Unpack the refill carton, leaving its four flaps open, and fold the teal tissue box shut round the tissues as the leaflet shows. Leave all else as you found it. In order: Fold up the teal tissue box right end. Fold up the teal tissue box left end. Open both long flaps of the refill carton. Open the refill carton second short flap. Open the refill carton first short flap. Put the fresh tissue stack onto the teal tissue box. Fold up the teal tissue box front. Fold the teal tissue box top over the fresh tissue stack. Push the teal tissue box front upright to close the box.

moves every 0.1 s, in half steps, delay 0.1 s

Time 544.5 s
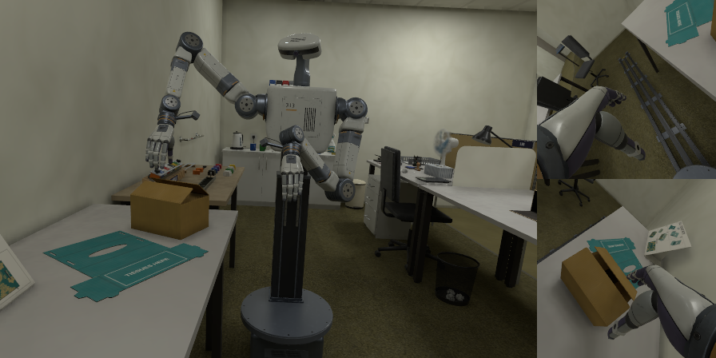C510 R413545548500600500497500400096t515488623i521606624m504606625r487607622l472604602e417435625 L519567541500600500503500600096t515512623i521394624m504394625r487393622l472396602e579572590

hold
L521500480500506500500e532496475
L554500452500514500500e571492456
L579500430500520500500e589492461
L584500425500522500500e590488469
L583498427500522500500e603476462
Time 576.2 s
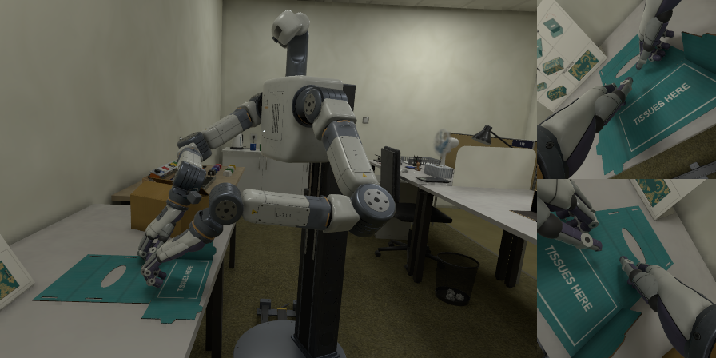C510 R438596463521597511412523458000t564596580i523580605m505584611r487578606l469568591e437532551 L453592423500600499600500493000t564404579i523420604m505416611r487421606l468432591e557549434

L495462438502516500500
L499470434500514500500
Rm501510504 L508460445e491480483
L515448461e505478484
L511464481
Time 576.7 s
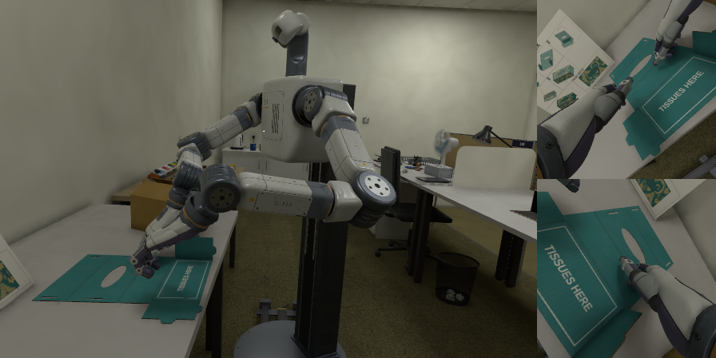C510 R438596463521597511412523458000t564596580i523580605m505584611r487578606l469568591e437532551 L454580409500600500598500480000t564404579i523420604m505416611r487421606l468432591e553542427

L503488492
hold
hold
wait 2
L496506496
L496508496
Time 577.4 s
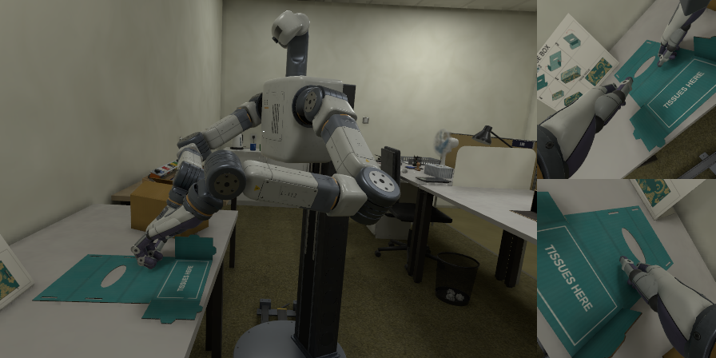C510 R439596463521597511412523458000t564596580i523580605m505584611r487578606l469568591e437532551 L456575407500600499598500480000t564404579i523420604m505416611r487421606l468432591e554540425

L496506496
hold
hold
L497518486492488499500
L494530476482478499500
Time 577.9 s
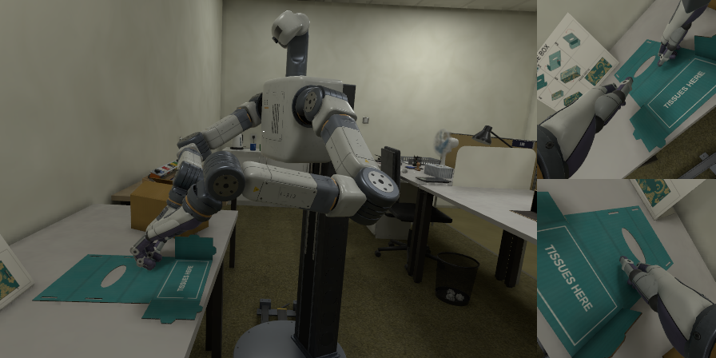C510 R439596463521597511412523458000t564596580i523580605m505584611r487578606l469568591e437532551 L455576406500600499598500481000t564404579i523420604m505416611r487421606l468432591e554540425

L494536472478476500500
L494536472478476500500
L494536472476474500500
L494536472476474500500
L492536475476474500500
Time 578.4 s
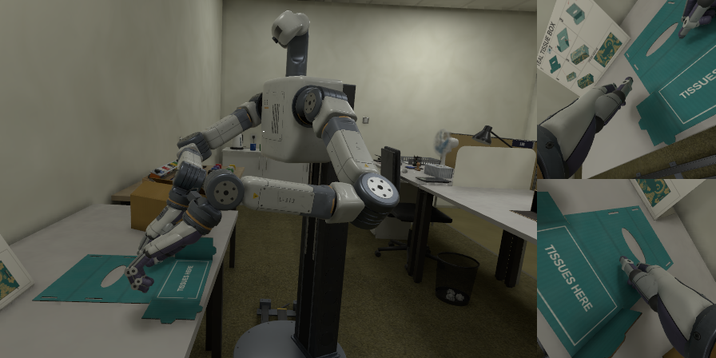C510 R439596463521597511412523458000t564596580i523580605m505584611r487578606l469568591e437532551 L454584399503598479600498505000t564404579i523420604m505416611r487421606l468432591e556543428

L492540477478476500500
Rm501509503 L495548482486484501500
L497556490492494501500
L498552496
L498542500
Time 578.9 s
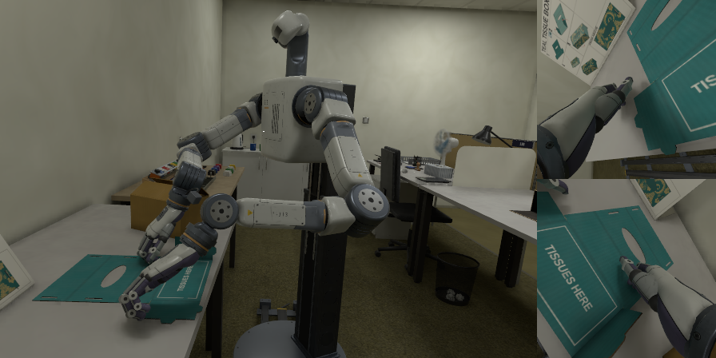C510 R439596463521597511412523458000t564596580i523580605m505584611r487578606l469568591e437532551 L454596394506594466598500519000t564404579i523420604m505416611r487421606l468432591e554550434

L499524508
L497508518
L497500516i500500501
Rm501509504 L498494506
L498486502
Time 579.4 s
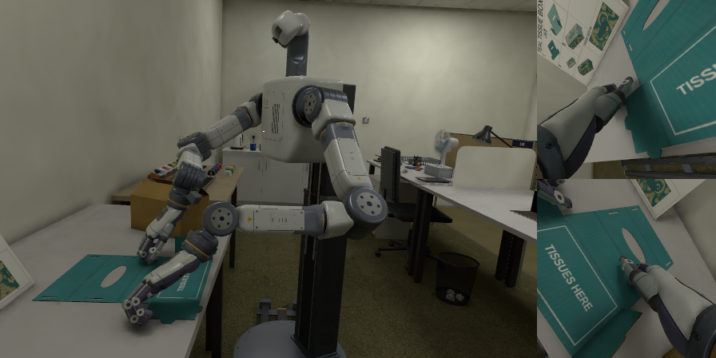C510 R439596463521597511412523458000t564596580i523580605m505584611r487578606l469568591e437532551 L454599397506594466598501519000t564404579i523419605m505416611r487421606l468432591e554553436

L496478504504500500500
L497468512514500501500
L496460524526500504500
L495460539535502507500i501501499
L496468548537502507500
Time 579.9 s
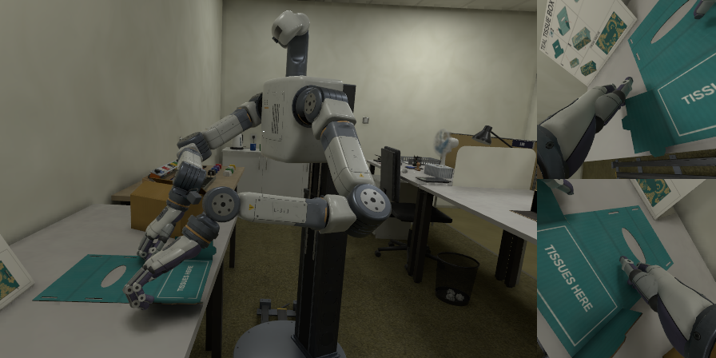C510 R439596463521597511412523459000t564596580i523580605m505584611r487578606l469568591e437532551 L454591400504597478598501520000t564404579i522419605m505416611r487421606l468432591e554550434

L496484556532504503500
Rm502510505 L499500560528506502500
L499516560518514499500i502499503
L499532558508522495500i502499503
Rm501509504 L500546554504528496500
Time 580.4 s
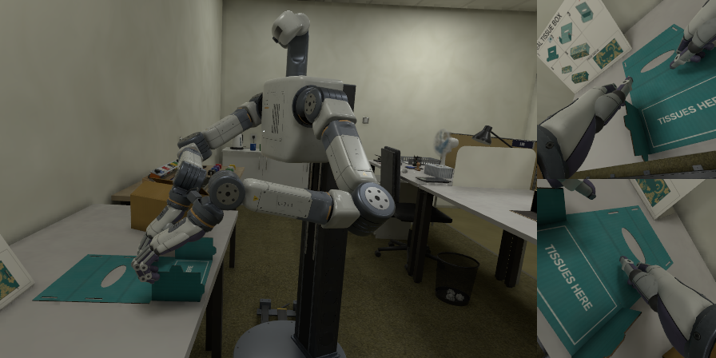C510 R439596464521597510412523458000t564596580i523580605m505585612r487578606l469568591e437532551 L452585416498600499599502514000t564404579i523421602m505416611r487421606l468432591e556549434

L501558542502526494500i500498504
Rm500508504 L495552533500516498500i500499503
L496548528500508498500i500499502
L499532516
L498514504i499500500
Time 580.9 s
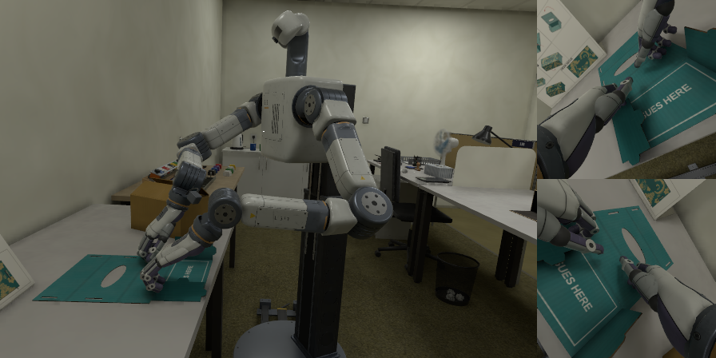C510 R438596463521597511412523458000t564596580i523580605m505584611r487578606l469568591e437532551 L452597426500600499600500499000t564404579i524419607m504416610r487421606l468432591e557552437

Li499500499
hold
Rm501509503 Li499500499m501499502
Li500500499
Lm501499503
Lm501498503
hold
L500504500502502498500m501498503
L499482490502508498500
L498458476502514498500m501498503
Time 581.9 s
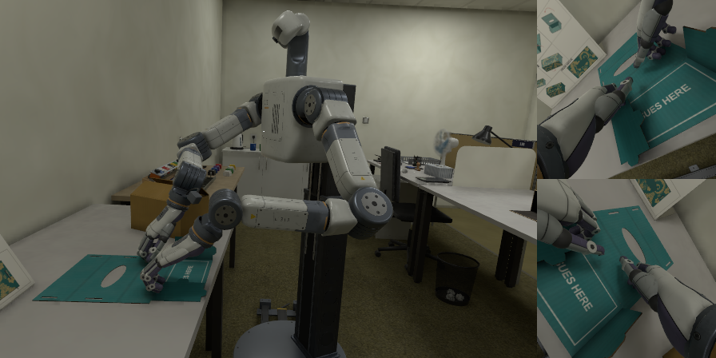C510 R439596463521597511412523458000t564596580i523580605m505584611r487578606l469568591e437532551 L452597426499600499600501499000t564404579i523419605m505416611r487421606l468432591e557553437

L497444458500516498500e488468469
Rm501509504 L498448446500518498500m500501499e484470469
L497460438502518500500m499501498
L497468434502516500500m499501498
L506460443
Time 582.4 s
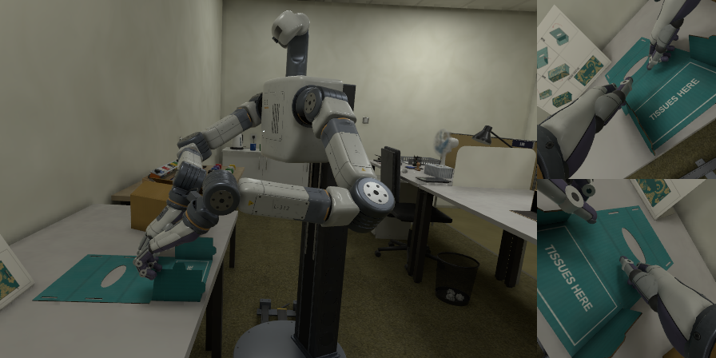C510 R439596463521597511412523458000t564596580i523580605m505584611r487578606l469568591e437532551 L452585416500600500599500484000t564404579i523419605m505416612r487421606l468432591e554545429

L515450463500500500500
L513462481
L505488492
hold
hold
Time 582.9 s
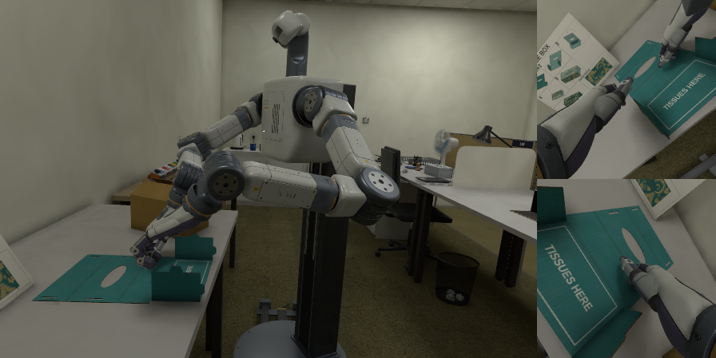C510 R439596463521597511412523458000t564596580i523580605m505584611r487578606l469568591e437532551 L455576407500600500598500481000t564404579i523419605m505416611r487421606l468432591e554540425

L517504533500512500500
L539504569500524500500
L549504586500530498500
Rm501510504 L546508581500528498500
L531532558502522500500
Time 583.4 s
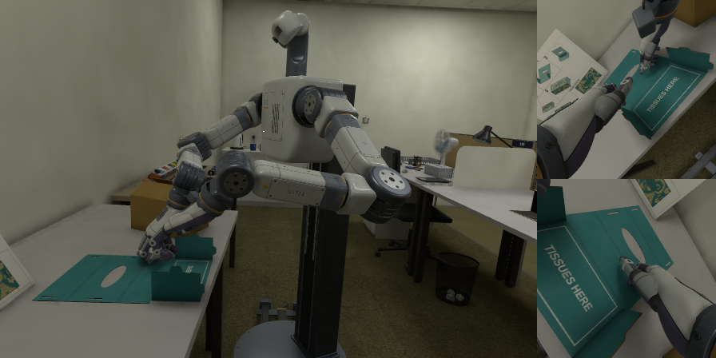C510 R439596463521597511412523458000t564596580i523580605m505584611r487578606l469568591e437532551 L462576419500600499595500468000t564404579i523419605m505416611r487421606l468432591e562539426

L516556529502512500500
L505574510
L500576500
L497550488
L496518480
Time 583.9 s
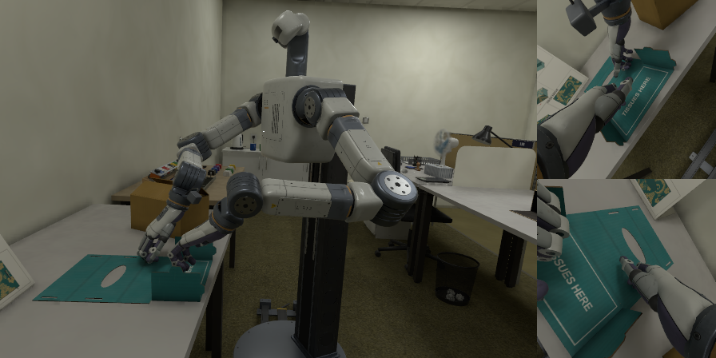C510 R439596463521597511412523458000t564596580i523580605m505584611r487578606l469568591e437532551 L467589428500600500591500458000t564404579i523419605m505416611r487421606l468432591e567542431

hold
hold
L498502502
L499498508
L498474506
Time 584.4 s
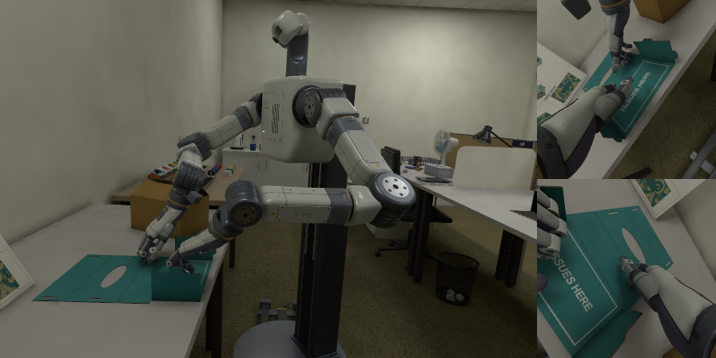C510 R439596463521597511412523458000t564596580i523580605m505584611r487578606l469568591e437532551 L467591426500600500591500458000t564404579i523419605m505416611r487421606l468432591e566543431

L498446500
Rm501509505 L498432498
L498436498
L498460498
hold
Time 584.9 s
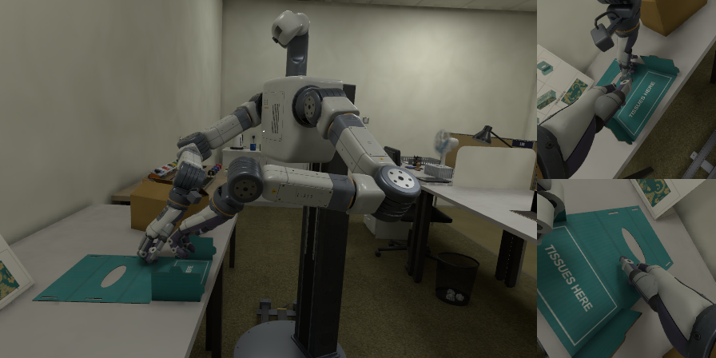C510 R439596463521597511412523458000t564596580i523580605m505584611r487578606l469568591e437532551 L467578427500600499591500458000t564404579i523419605m505416611r487421606l468432591e567538428

Rm501509504
hold
R500512502
R500494502
R500474500
R498456500
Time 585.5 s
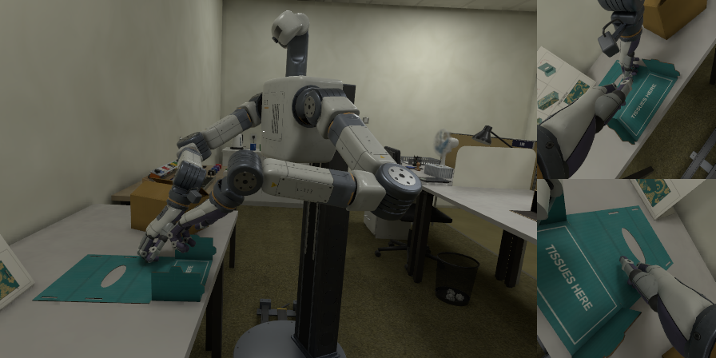C510 R439595464521597511412524458000t564596580i523580605m505587613r487578606l469568591e437532551 L467576427500600500591500458000t564404579i523419605m505416611r487421606l468432591e567537427

R500450500m499496498
R500466502m499493497
R502488500m499493496
hold
hold
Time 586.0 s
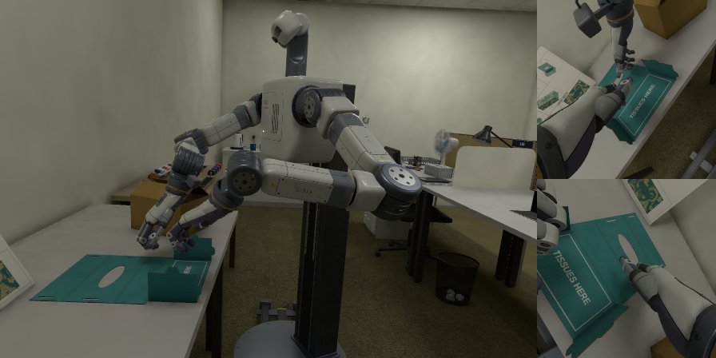C510 R439587464523597511413526458000t564596580i523580605m505586612r487578606l469568591e434529551 L467576427500600500591500458000t564404579i523419605m505416611r487421606l468432591e567537427

R500454500 L500460500
R498410504e472444500 L500418500e492474481
R491392517e456420507 L500398500
R486396529e453412518 L500400502
R483400537e456420529 L500400500
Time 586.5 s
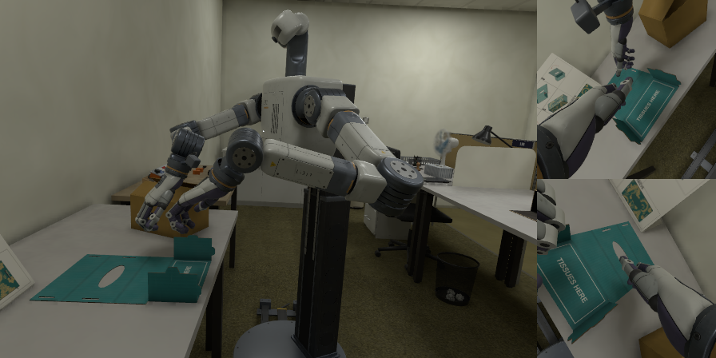C510 R438572465523597511413525458000t564596580i523580605m505585611r487578606l469568591e429519552 L466563427500600500591500458000t564404579i523419605m505416611r487421606l468432591e566532424

R479404542e459418537 L500408500
R478414550e463432543 L500442500
R474426558e466454555
R470448573500502502500e467476569 L500500500
R464468583498504504500e468482579
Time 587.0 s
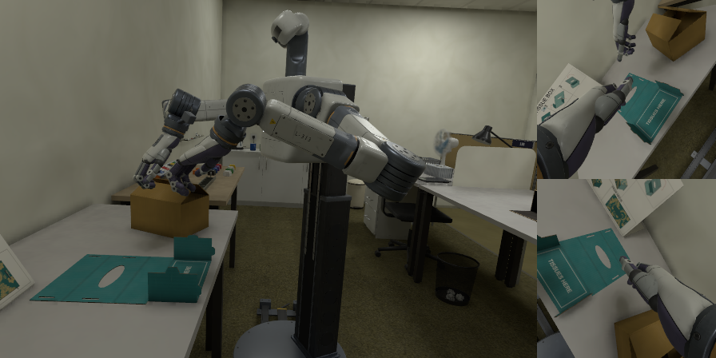C510 R433548477523597511413525458000t564596580i523580605m505585611r487578606l469568591e419500562 L467544427500600500591500458000t564404579i523419605m505416611r487421606l468432591e563525419

R461486593498504504500
R462496599500504504500
R460500603500504504500
R460500601498502504500
R460500601498502504500e496496609
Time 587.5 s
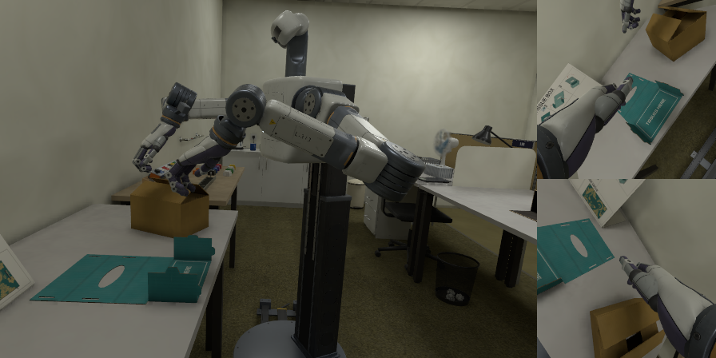C510 R422543502519598509410521461000t564596580i523580605m505585611r487578606l469568591e411499587 L466544427500600500591500458000t564404579i523419605m505416611r487421606l468432591e563525419

R458500604498504504500e505494610 L500500500
R458500604498504506500e513496611
R460502601500504506500e519498611
R460500601500504504500e528506608
R460500601498504504500
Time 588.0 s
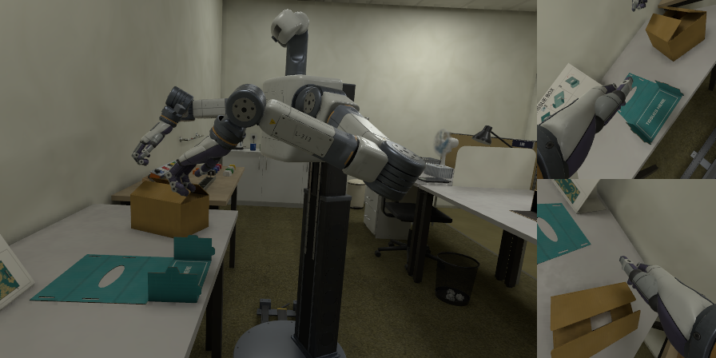C510 R411543529514599507408516464000t564596580i523580605m505585611r487578606l469568591e413498617 L466544427500600500591500458000t564404579i523419605m505416611r487421606l468432591e563525419

R460498601498504504500
R460500601498504506500
R460500601498504506500
R460500603498504504500
R460500601498504504500
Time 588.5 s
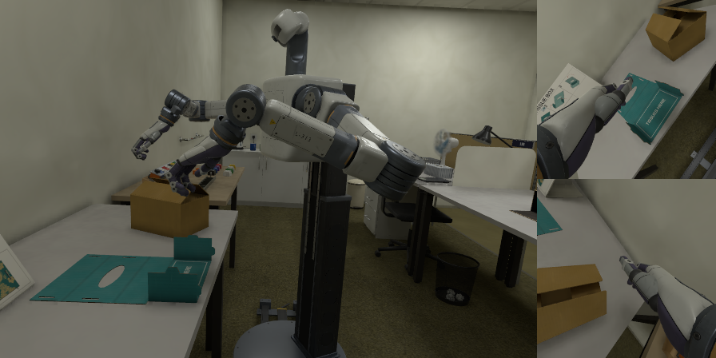C510 R400543556510599504406511467000t564596580i523580605m505585611r487578606l469568591e426499646 L466545427500600500591500458000t564404579i523419605m505416611r487421606l468432591e563524419

R460500601498504506500
R460500601498504506500
R460498601498504504500
R460500601498504504500
R460500601498504506500
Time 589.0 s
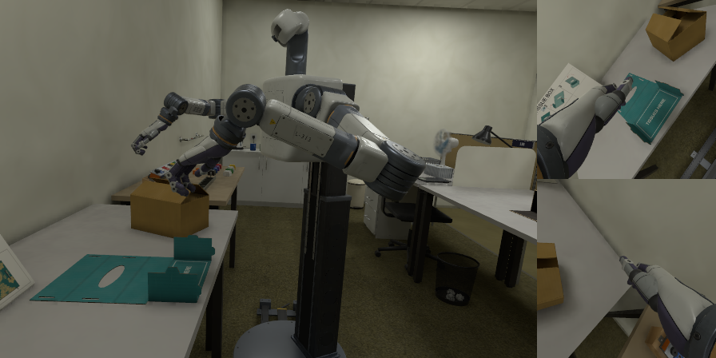C510 R389543583506600502405506470000t564596580i523580605m505585611r487578606l469568591e445495666 L466544427500600500591500458000t564404579i523419605m505416611r487421606l468432591e563524419

R458498604498504506500
R460500601498504504500
R460500601498504506500e550490524
R463500595498504506500e540494519
R477500562e523496510
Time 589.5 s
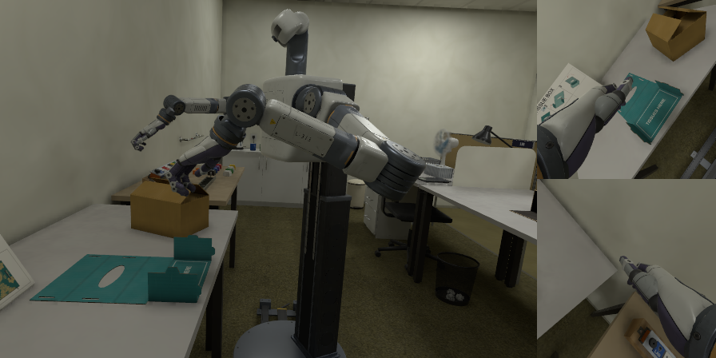C510 R378543610501600501404501473000t564596580i523580605m505585611r487578606l469568591e461491675 L466544427500600500591500458000t564404579i523419605m505416611r487421606l468432591e563524419

Re504498504
hold
hold
hold
R500500500
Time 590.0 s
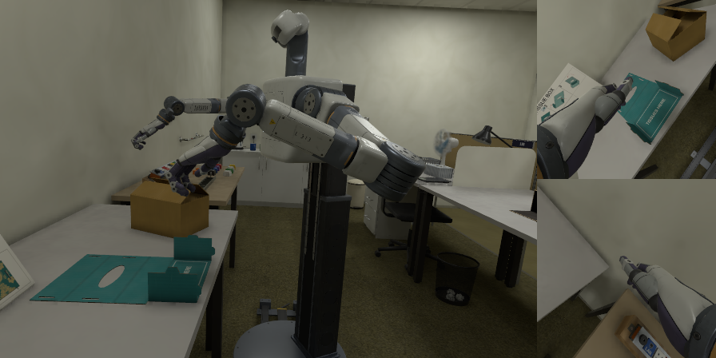C510 R375543618500600500403500474000t564596580i523580605m505585611r487578606l469568591e464490676 L466545427500600500591500458000t564404579i523419605m505416611r487421606l468432591e563525419

L500498502
R500498502 L502496502
L502496502
hold
hold
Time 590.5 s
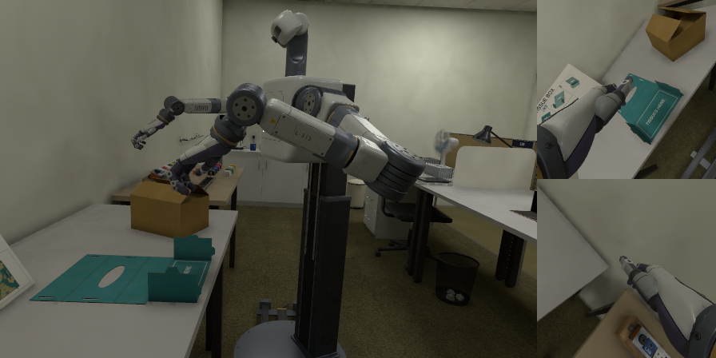C510 R375543618500600500403500474000t564596580i523580605m505585611r487578606l469568591e464490677 L467544427500600500591500458000t564404579i523419605m505416611r487421606l468432591e563524419

hold
B498496503
B493485512
B487471523
B481459532
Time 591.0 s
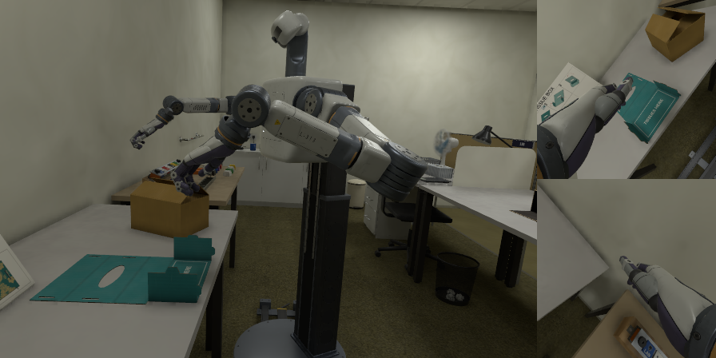C510 R374542618500600501404500472000t564596580i523580605m505585611r487578606l469568591e462490678 L470545429500600500592500460000t564404579i523419605m505416611r487421606l468432591e565524422

B476453537
R500502506 B473451539
B473454538
B477462533
B483473524
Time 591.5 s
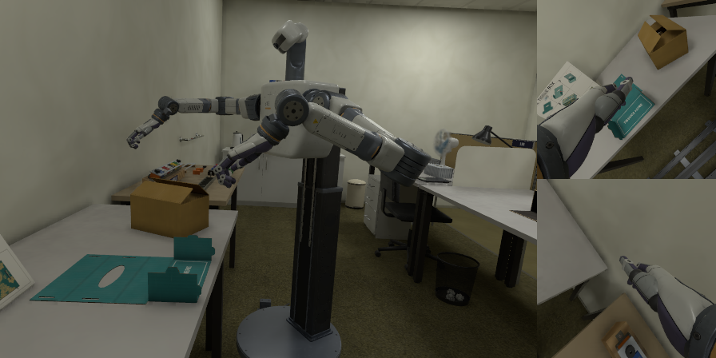C510 R368543625500600500409500459000t564596580i523580605m505585611r487578606l469568591e447490695 L489544451500600500596500473000t564404579i523419605m505416611r487421606l468432591e584524456

B490486513
hold
hold
L500504494
hold
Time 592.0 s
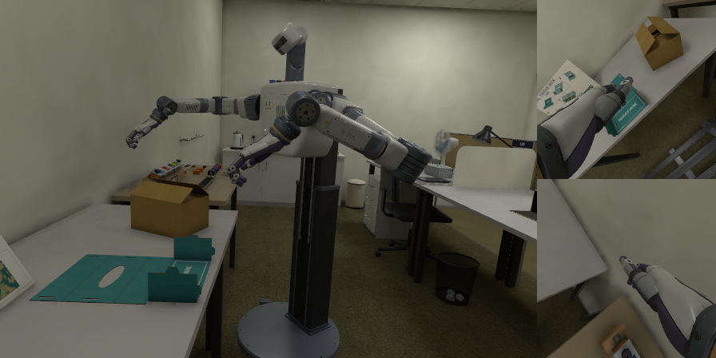C510 R367543625500600500410500455000t564596580i523580605m505585611r487578606l469568591e442490700 L494544456500600500597500477000t564404579i523419605m505416611r487421606l468432591e590524467

hold
hold
hold
hold
hold
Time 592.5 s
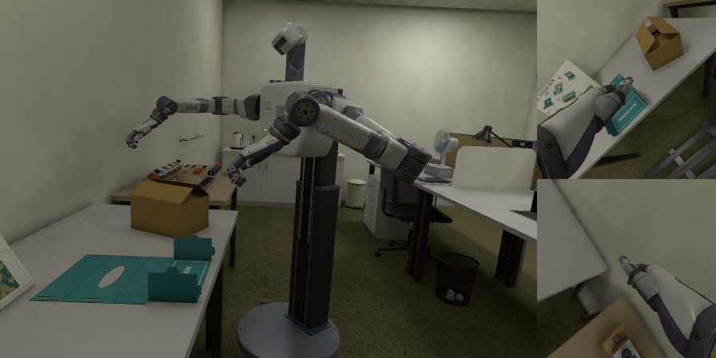C510 R367543625500600500410500456000t564596580i523580605m505585611r487578606l469568591e442490700 L494544456500600500597500477000t564404579i523419605m505416611r487421606l468432591e590524467

Lt508509506i499498506m500499501
Lt512537524i499490516m500497504r500497505l500498503
Lt495568540i498481518m500486511r500488512l502490511
Lt457587537i499477510m500484511r501479514l502473513
Lt447570520i499491504m499485508r501481509l503469506
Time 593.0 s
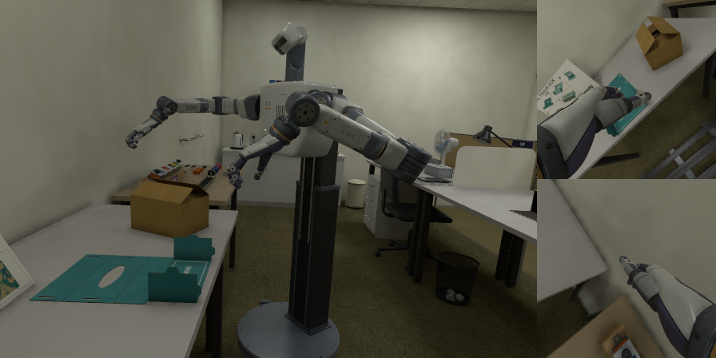C510 R367543625500600500410500456000t564596580i523580605m505585611r487578606l469568591e442490700 L494544456500600500597500477036t570454613i522402623m505406620r487412616l469423600e590524467

Lt460539504r501486503l502478499
Lt483518497i499500500m500496501
Lt491508498i500498499
L494500504500498500500t493494500i500505500m500506500r500507500l501504502
L470500532502486496500t495489501i500512501m500513500r500513500l501509505
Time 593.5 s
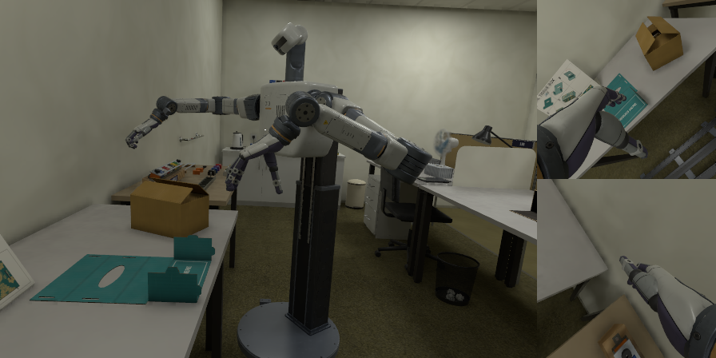C510 R367543625500600500410500456000t564596580i523580605m505585611r487578606l469568591e442490700 L494544456500600500597500477096t518511623i521397625m504394625r488394621l472396602e590524467

L447500560503472492500t498486500m500512500r500512500l501510505
L432498576505464490500t499496500i500506498m500505500r500505500l500505502e430518477
L428498578505462490500t500496500i500500499m500505500r500505500l500504501e406540483
L428498578505462492500m500501500e391548490
L430498576505462492500t500490500i500502500m500502500
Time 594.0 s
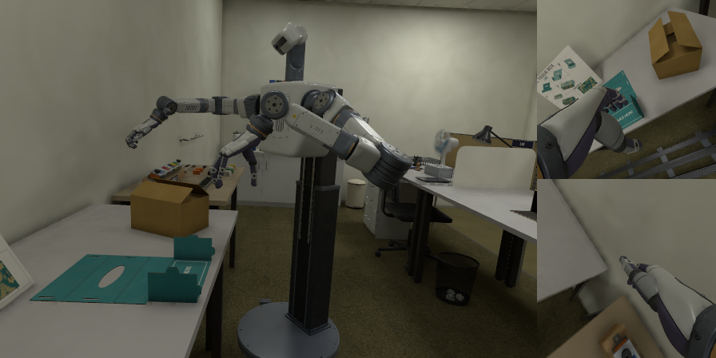C510 R367543625500600500410500456000t564596580i523580605m505585611r487578606l469568591e442490700 L479544473508600504600492504074t515497624i521408625m504409625r488409621l473411609e576528463

L432498576505464492500t500499500m500502500
L430498578505464490500t500493500i500505500m500504500
L430500580505464490500t500504500i500501500m500501500e374502508
L430500578505462490500e386472499
L432498576505462490500e390454499
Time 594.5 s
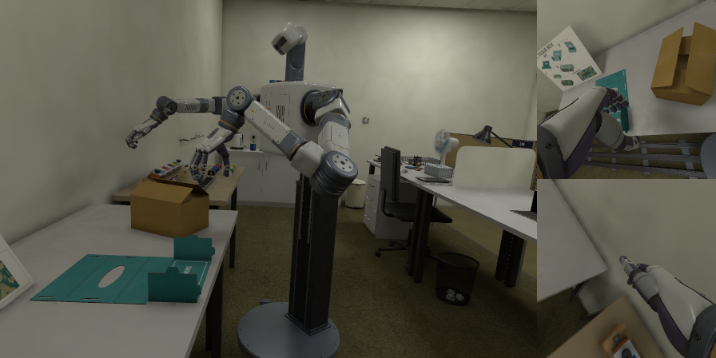C510 R367543625500600500410500456000t564596580i523580605m505585611r487578606l469568591e442490700 L461544493514598512592483536066t515493625i521412625m504411625r488410621l473412609e543535464

L432498576505464492500e390450507
L432500576505464492500e393446514
L432500578505464490500e392438524
L432500578505462490500e396436532
L434500575505464492500e405434540
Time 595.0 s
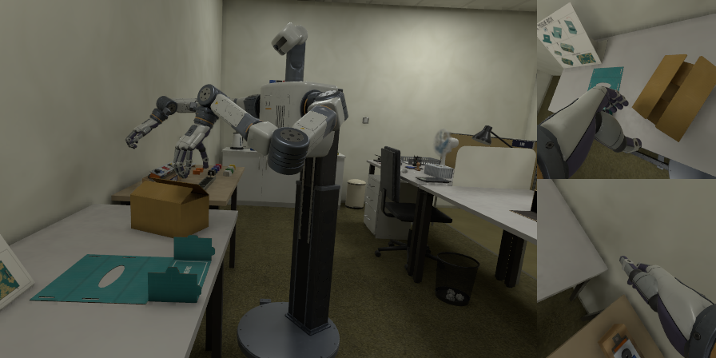C510 R367543625500600500410500456000t564596580i523580605m505585611r487578606l469568591e442490700 L442543514517596522573473563070t515496625i521411625m504411625r488410621l473412609e513521466

L434500575505464492500e409432547
L432498576505462492500e412428557
L434498575505462490500e417426567
L437498571505466492500e429430568
L459498545504478496500e459462545
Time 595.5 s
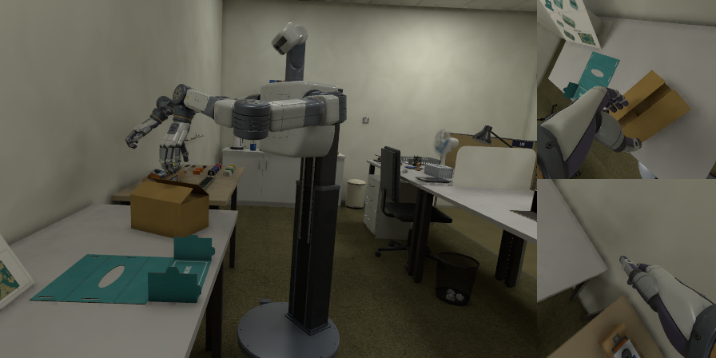C510 R367543625500600500410500456000t564596580i523580605m505585611r487578606l469568591e442490700 L425543534517593532545464582070t515496625i521411625m504411625r488410621l473412609e489503480

Le485486517
hold
hold
hold
hold
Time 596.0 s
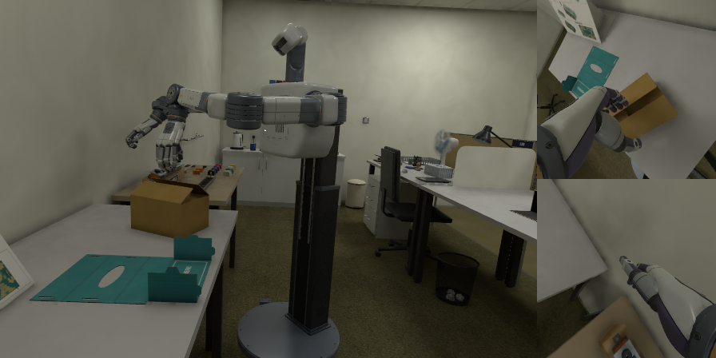C510 R367543625499600500410500456000t564596580i523580605m505585611r487578606l469568591e442491700 L421543538516593534539463584070t515496625i521411625m504411625r488410621l473412609e484497486

L502532500e504500496
L506564498e507506491
L508576497e506522496
L504570504e502532502
L510542523
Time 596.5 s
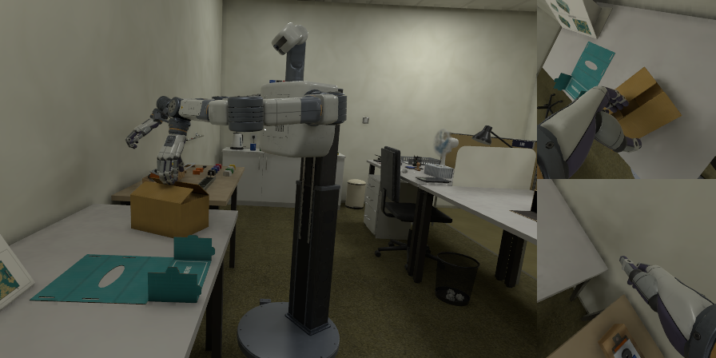C510 R367543625500600500410500456000t564596580i523580605m505585611r487578606l469568591e442490700 L422555538516593534539463584070t515496625i521412625m504411625r488410621l473412609e485499485

L519512541
L522478544
L519458541
L522454546l499497499
L526466556e480468526
